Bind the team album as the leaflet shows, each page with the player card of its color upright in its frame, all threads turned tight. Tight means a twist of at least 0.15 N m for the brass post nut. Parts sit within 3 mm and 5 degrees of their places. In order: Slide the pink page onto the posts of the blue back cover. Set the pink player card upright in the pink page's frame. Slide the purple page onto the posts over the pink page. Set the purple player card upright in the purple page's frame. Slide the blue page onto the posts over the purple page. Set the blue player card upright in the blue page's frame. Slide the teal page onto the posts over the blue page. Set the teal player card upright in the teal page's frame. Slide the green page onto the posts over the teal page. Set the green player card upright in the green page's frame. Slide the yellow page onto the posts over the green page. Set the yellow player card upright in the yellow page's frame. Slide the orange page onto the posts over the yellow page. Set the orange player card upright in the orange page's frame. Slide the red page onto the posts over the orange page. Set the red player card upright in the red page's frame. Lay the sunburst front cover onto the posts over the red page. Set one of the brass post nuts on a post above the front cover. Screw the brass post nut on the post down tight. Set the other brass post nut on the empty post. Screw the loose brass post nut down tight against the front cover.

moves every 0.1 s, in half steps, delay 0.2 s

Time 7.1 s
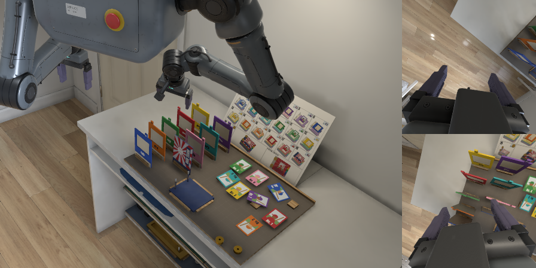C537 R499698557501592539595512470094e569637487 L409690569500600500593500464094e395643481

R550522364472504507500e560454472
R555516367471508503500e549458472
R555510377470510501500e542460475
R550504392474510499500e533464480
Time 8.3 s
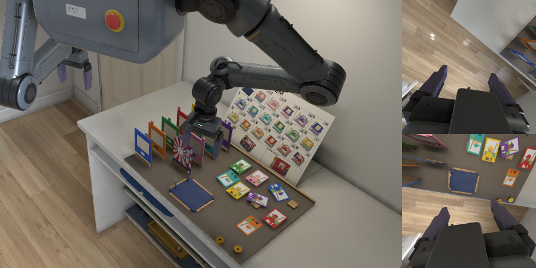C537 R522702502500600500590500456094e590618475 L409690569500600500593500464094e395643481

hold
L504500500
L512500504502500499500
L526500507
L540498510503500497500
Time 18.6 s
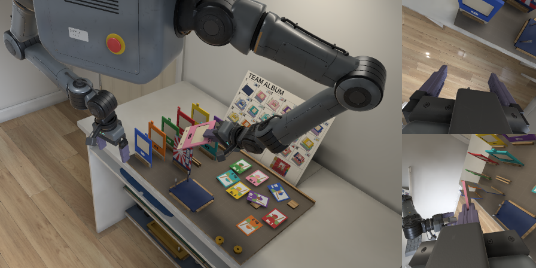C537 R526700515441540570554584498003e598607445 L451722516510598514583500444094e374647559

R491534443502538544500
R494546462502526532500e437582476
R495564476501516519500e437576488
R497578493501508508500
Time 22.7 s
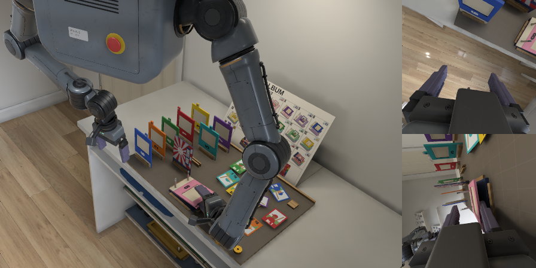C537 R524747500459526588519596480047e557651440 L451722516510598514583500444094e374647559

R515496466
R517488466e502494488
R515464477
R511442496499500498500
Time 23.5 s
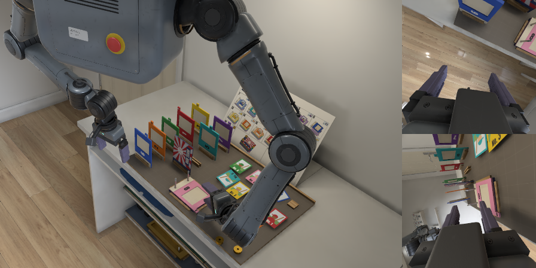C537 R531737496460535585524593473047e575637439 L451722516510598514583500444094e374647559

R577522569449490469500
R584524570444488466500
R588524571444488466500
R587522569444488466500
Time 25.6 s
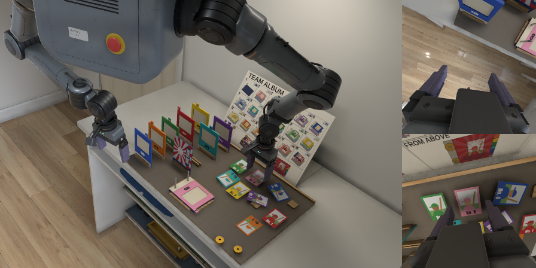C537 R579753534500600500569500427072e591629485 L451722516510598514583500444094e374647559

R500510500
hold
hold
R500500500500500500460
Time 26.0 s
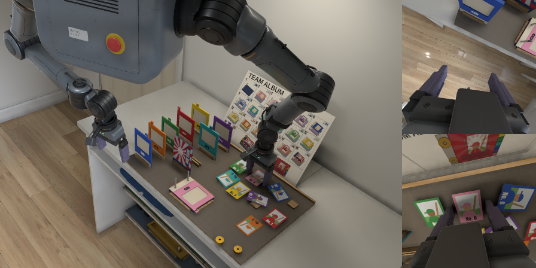C537 R579757534500600500569500427072e590631486 L451722516510598514583500444094e374647559

R500500500500500500460
R500500500500500500460
hold
R500500500500500500460
R500500500500500500460
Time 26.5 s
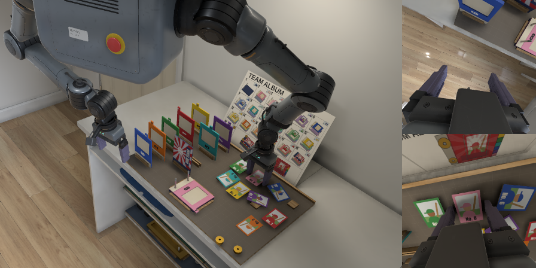C537 R579757534500600500569500427055e590631486 L451722516510598514583500444094e374647559

R500500500500500500490
R500500500500500500490
R500500500500500500490
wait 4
R500472500
R496446500
R484448491e524468484
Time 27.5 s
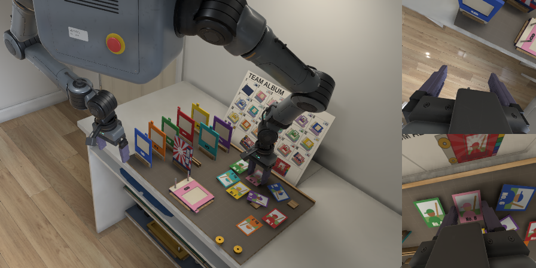C537 R579755534500600500569500427055e591629485 L451722516510598514583500444094e374647559

R463466482
R434480468
R410488456
R394490449
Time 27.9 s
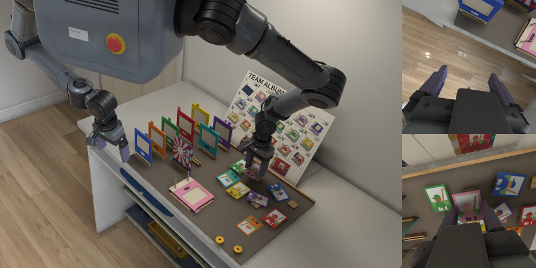C537 R571746531500600500569500427055e595625480 L451722516510598514583500444094e374647559

R387488448
R384488447
R386488446e482526498
R394490449
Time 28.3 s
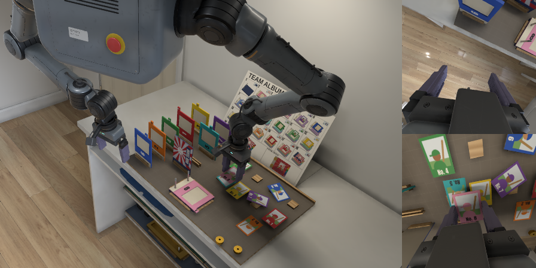C537 R547743519500600500569500427055e592629476 L451722516510598514583500444094e374647559

R403492455
R426500465498500501500
R453510478
R479524491
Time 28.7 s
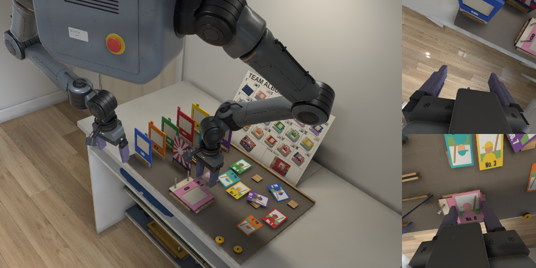C537 R526742509500600500569500427055e587636476 L451722516510598514583500444094e374647559

R494532496
R500522500
hold
R500500500
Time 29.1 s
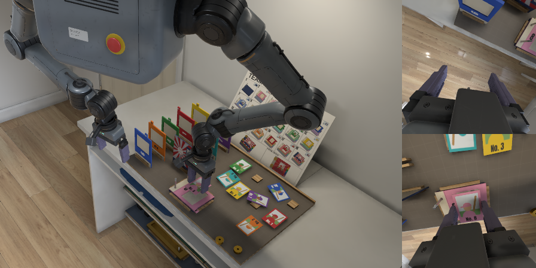C537 R523747508500600500569500427055e585639476 L451722516510598514583500444094e374647559

hold
hold
hold
R495514493
R489526487e491508506
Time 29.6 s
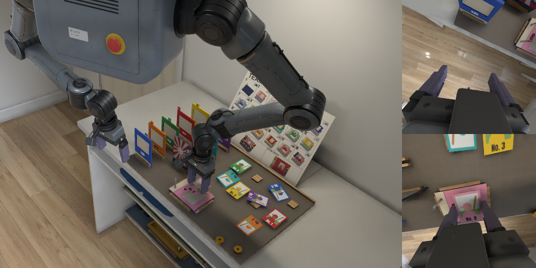C537 R523747508500600500569500427055e585639476 L451722516510598514583500444094e374647559

R489526487
R494520496
R497518497
R497516499
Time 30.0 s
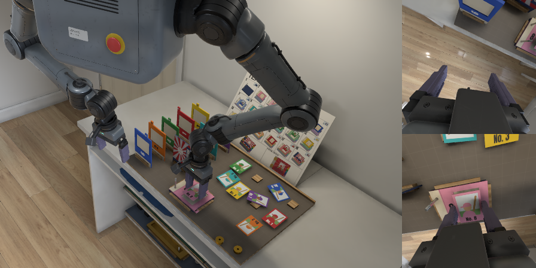C537 R521752506500600500569500427055e582641477 L451722516510598514583500444094e374647559

R500510500
R503506501
R502504499
hold
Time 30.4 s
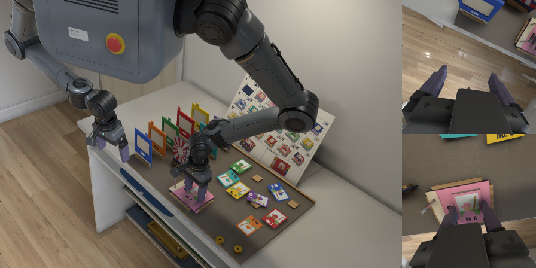C537 R521755506500600500569500427055e581642477 L451722516510598514583500444094e374647559

hold
hold
R499500503
hold
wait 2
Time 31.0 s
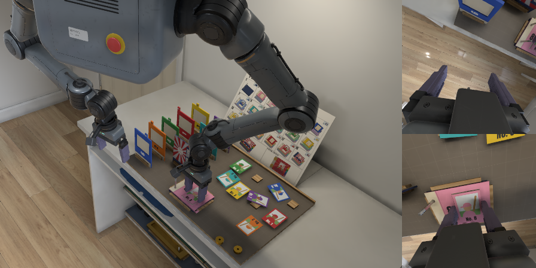C537 R521755506500600500569500427055e581642478 L451722516510598514583500444094e374647559

hold
R502500499
hold
hold
hold
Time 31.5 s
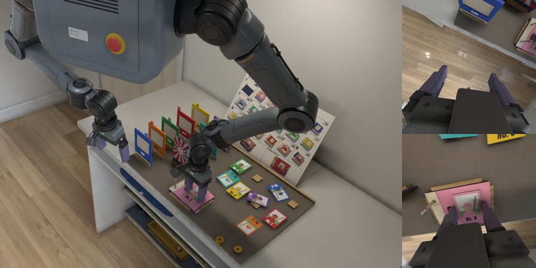C537 R521755506500600500569500427055e581642477 L451722516510598514583500444094e374647559

R500500500500500500510
R500500500500500500508
hold
hold
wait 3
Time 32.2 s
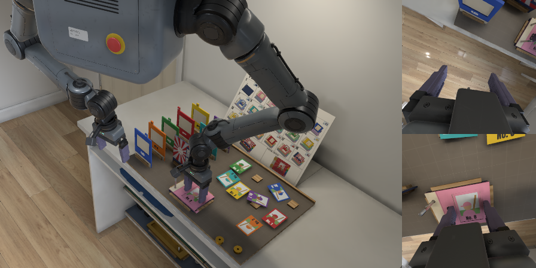C537 R521755506500600500569500427063e581642477 L451722516510598514583500444094e374647559

hold
R500486500
R500468500
R502440499
R500414500500500500467e529470491
R501396502e528470495
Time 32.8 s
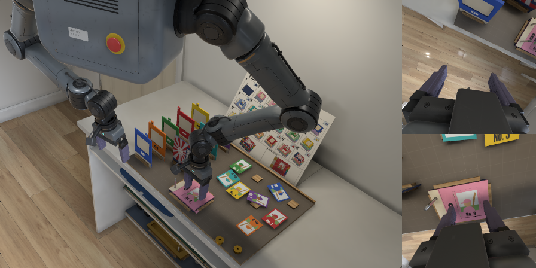C537 R521748506500600500569500427063e584639476 L451722516510598514583500444094e374647559

R503386507500496500500e525472503
R509400522500486500500e517478521
R519424544500472500500e510484541
R528454571499456498500e507486555
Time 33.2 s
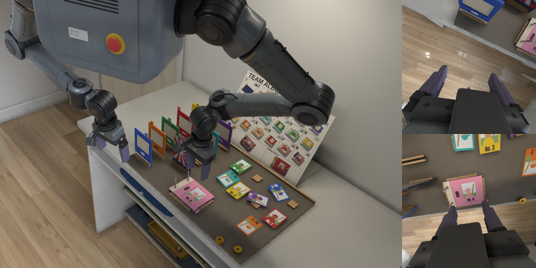C537 R522724508499600501572501431043e589633477 L451722516510598514583500444094e374647559

R539478592499442498500
R542494606499432498500
R544500612498428501500
R545502614498428501500
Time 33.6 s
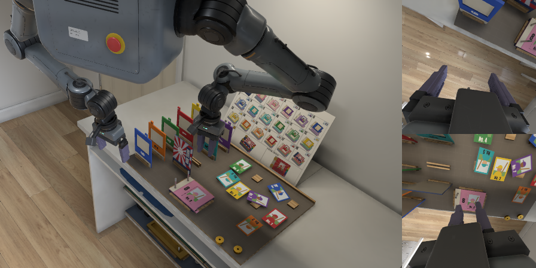C537 R529718527500600501594500466030e590629489 L451722516510598514583500444094e374647559

R547502615500428500500
R545502614502426499500
R544502612502426499500e486478568
R542502606502430499500e482476569
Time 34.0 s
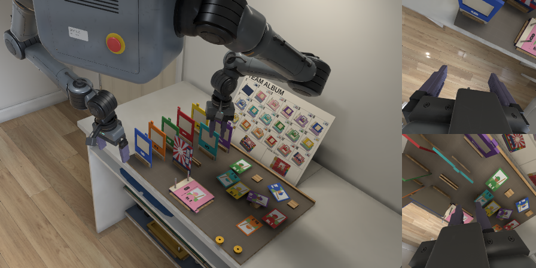C537 R539719552499600500598501521030e588626502 L451722516510598514583500444094e374647559

R539504599503438501500
R524514578509452505500
R512528558514466509500
R498542537522482517500
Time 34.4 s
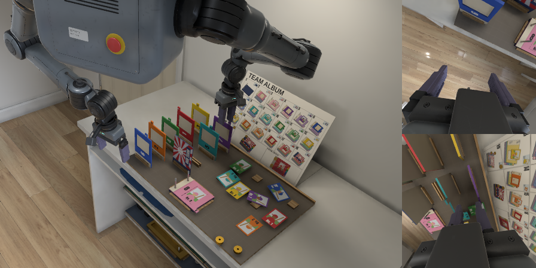C537 R547720573497600502578501563030e584622514 L451722516510598515583500444094e374647559

R486548525526494522500
R487540511520500518500
R491526506513500512500
R496512501509500507500
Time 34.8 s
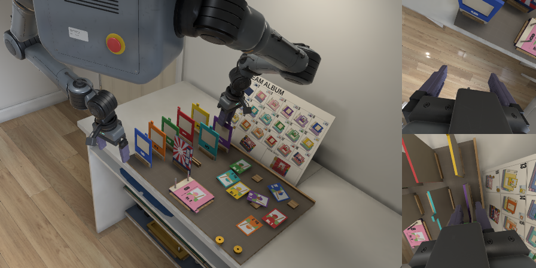C537 R546729580484597516572501569030e585626509 L451722516510598514583500444094e374647559

R499504498
hold
hold
R500500500500500500470
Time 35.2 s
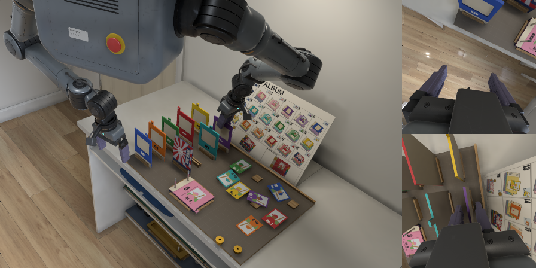C537 R545731580481596520572500569030e585627507 L451722516510598514583500444094e374647559

hold
hold
hold
hold
hold
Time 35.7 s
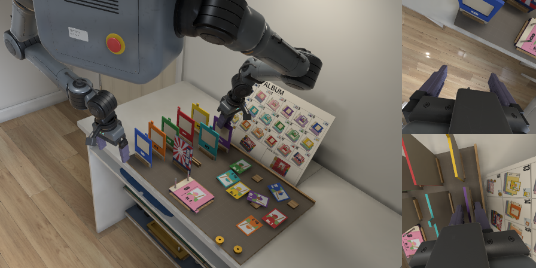C537 R545731580481596520572500569013e585627507 L451722516510598514583500444094e374647559

hold
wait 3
R500482500
R500460500
R502426499
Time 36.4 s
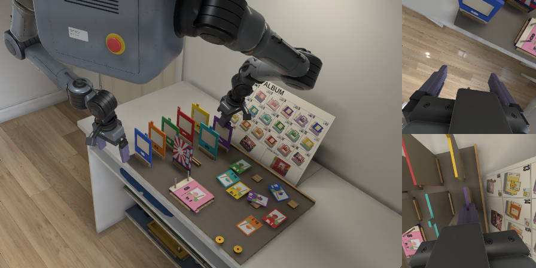C537 R545730580481596520572500569003e586627506 L451722516510598514583500444094e374647559

R500398500e532454494
R501382502e532446498
R500378500498502501500
R500386494498504505500
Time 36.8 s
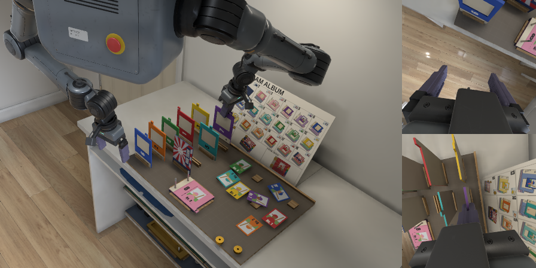C537 R545712580481596521572500569003e592618505 L451722516510598514583500444094e374647559

R499402486499506509500
R496436467499516520500
R491474445501528534500
R488502421501538547500
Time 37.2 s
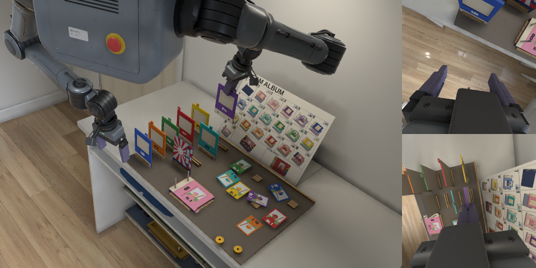C537 R545689578477595521575504566003e598610499 L451722516510598514583500444094e374647559

R485516407502546555500
R482524400502550559500
R482526395503550561500
R480526394503550561500
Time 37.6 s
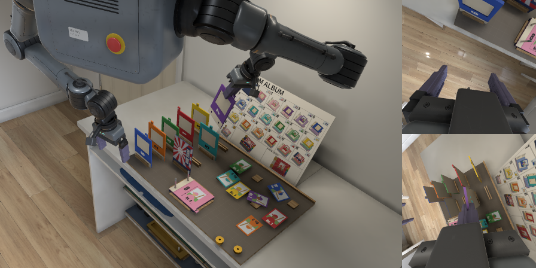C537 R542690560453582533585533540003e603607469 L451722516510598514583500444094e374647559

R479528392503550561500
R476532391502550559500
R473534388502552559500
R469534388504552559500e478546470
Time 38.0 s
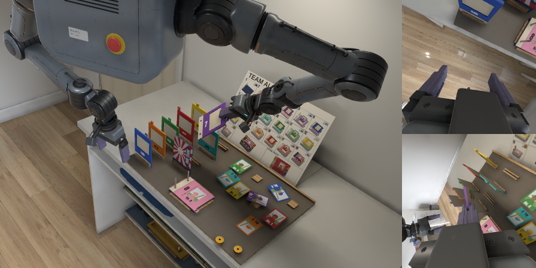C537 R537695537437556555571570510003e602600450 L451722516510598514583500444094e374647559

R465536389503550557500
R465534400502544553500
R466538414501538545500
R475550441501528530500
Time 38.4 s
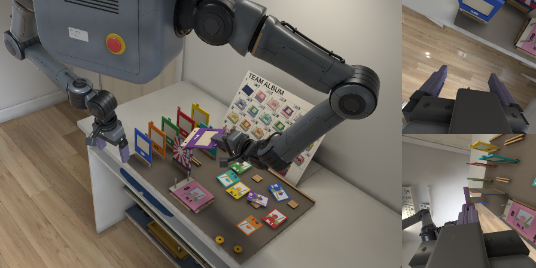C537 R531703513444528578534594491003e594614443 L451722516510598514583500444094e374647559

R482564466500516517500
R493578488501508508500
R499588498
R500586500
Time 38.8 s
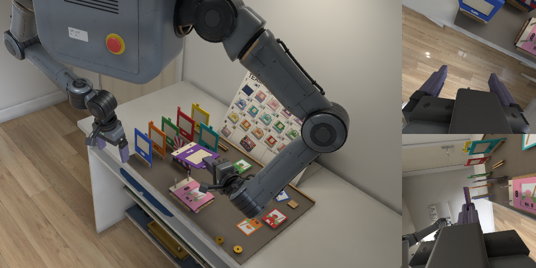C537 R526715501454517587512598487003e580631437 L451722516510598514583500444094e374647559

R500580500
R500560500
R498538501
R500518500
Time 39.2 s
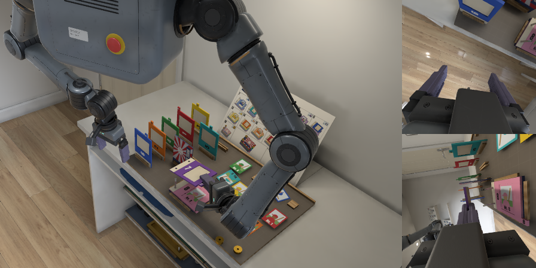C537 R526733501455516588511599488003e567644438 L451722516510598514583500444094e374647559

hold
hold
hold
R503508501
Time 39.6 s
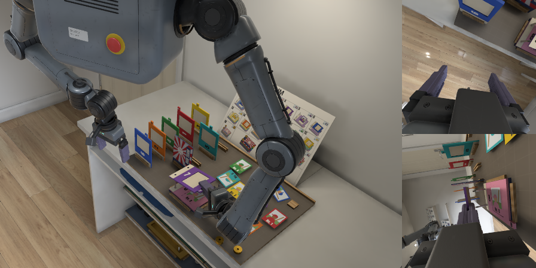C537 R526736501455517588512598487003e564646438 L451722516510598514583500444094e374647559

R505514502
R501516502498500501500
R500516500497500499500
R500514500
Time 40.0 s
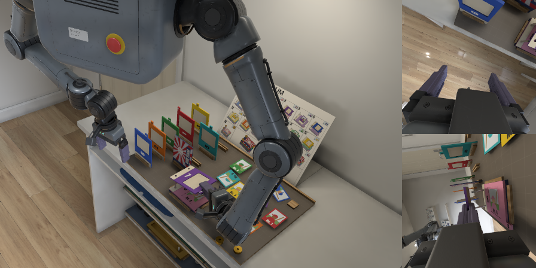C537 R526738501455517588512598487003e562647439 L451722516510598514583500444094e374647559

R500510500
R500506500
Re495506509
hold
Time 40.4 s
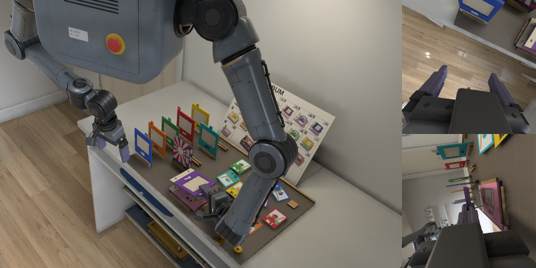C537 R526741501455518588512598486003e560649439 L451722516510598514583500444094e374647559

hold
R500504500499500498500
R500512500497500497500
R498522501494500496500
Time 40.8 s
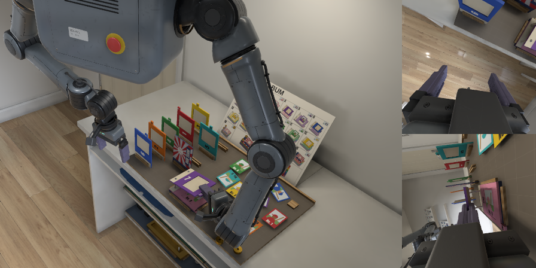C537 R526741501455518587513598486003e560649440 L451722516510598514583500444094e374647559

R498530501493500492500
R498524501493500492500
R498516501496500495534
hold
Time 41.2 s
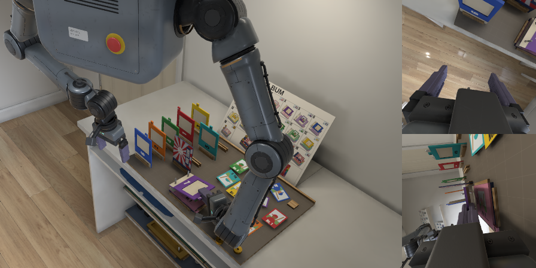C537 R526746502456524586517597482003e559650442 L451722516510598514583500444094e374647559

hold
hold
hold
hold
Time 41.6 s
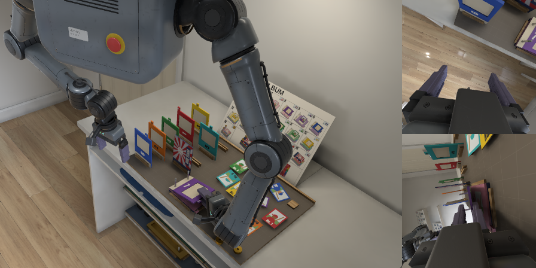C537 R526747502456525586518597481033e558651442 L451722516510598514583500444094e374647559

hold
hold
R505500490
R511500479
R517498467
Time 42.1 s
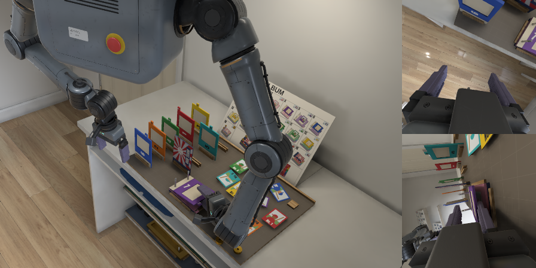C537 R526747501456525586518597481037e558651442 L451722516510598514583500444094e374647559

R519490467
R514464475497500499500
R510440492497498497500
R521450505490492491500
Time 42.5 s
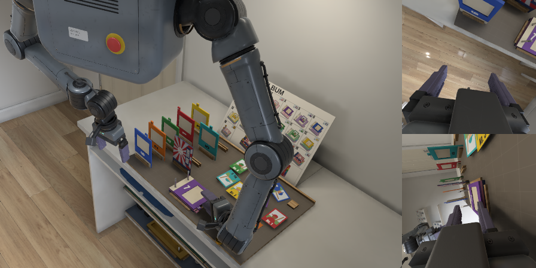C537 R529744495456526586518596480037e562647438 L451722516510598514583500444094e374647559

R535476512483486483540
R556502521469476471540
R576520524457466461540
R593528528449460453540
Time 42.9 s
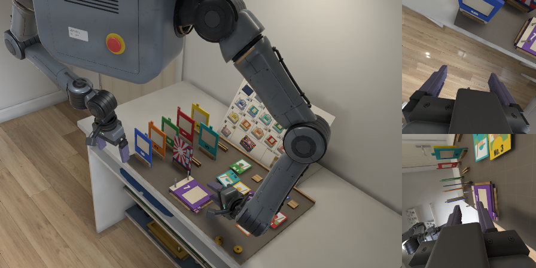C537 R537738497452544576533589470040e584631443 L451722516510598514583500444094e374647559

R598530526443458449534
R605528525441456448500
R608524524443456449500
R599520523450462455500e513500572
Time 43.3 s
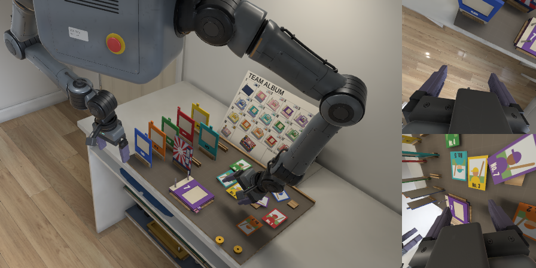C537 R558744502459584535573553457088e599613455 L451722516510598514583500444094e374647559

R582514522457468461500
R561508519469478471500
R537506513481486484500
R517504504490494491500
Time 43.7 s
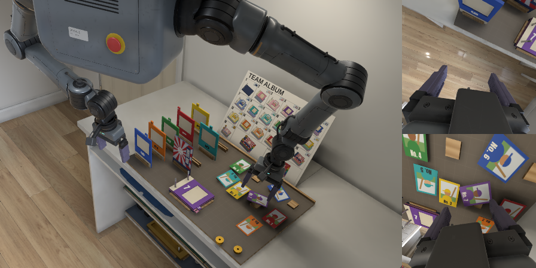C537 R576747507482598500592517466088e600614468 L451722516510598515583500444094e374647559

R503502503497498497500
hold
hold
hold
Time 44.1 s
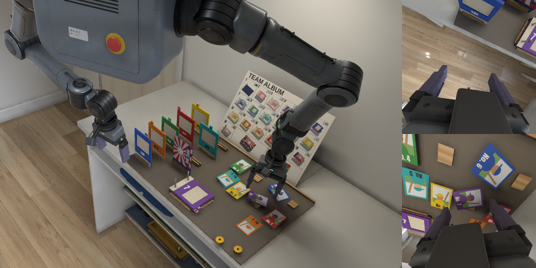C537 R578747507485599495594512468088e600616471 L451722516510598514583500444094e374647559

hold
R500506500
R500512500
R497520499
R496528500
R495532498
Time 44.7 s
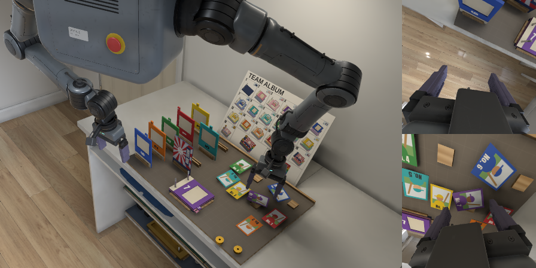C537 R578749507485599495594512468088e599618472 L451722516510598514583500444094e374647559

R496530500502502499500
R497524499
R497514499
R498506501
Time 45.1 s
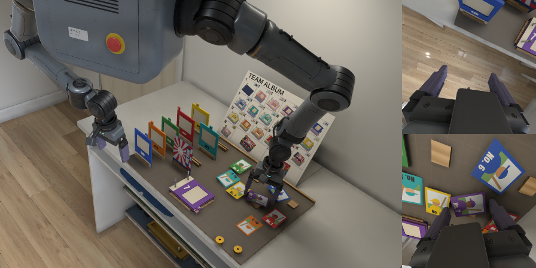C537 R577756507485599495594512467088e597622474 L451722516510598514583500444094e374647559

hold
hold
R500502500500500500460
R500502500501500502460
R500502500501500502460
